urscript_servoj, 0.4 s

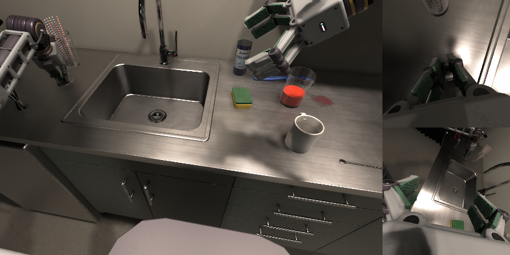R joints 62 34 -30 113 -85 89 -30, 505 -34 500, 10 76 -64, 98 5 21, 112. L joints 56 51 -30 56 -134 81 20, 717 657 226, 33 20 -92, 51 -86 -1, 18. Torso joints 346. Camera 105 15 690, 67 12 -74, 17 -98 0
servoj([1.0752, 0.5890, -0.5231, 1.9727, -1.4765, 1.5562, -0.5191]) # right
rq_move(0) # right
servoj([0.9846, 0.8830, -0.5317, 0.9796, -2.3419, 1.4180, 0.3556]) # left
rq_move(213) # left
set_torso([0.346])

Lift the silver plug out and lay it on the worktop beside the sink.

servoj([0.9159, 0.9172, -0.5174, 1.0566, -2.3197, 1.4118, 0.3923]) # left
rq_move(254) # left
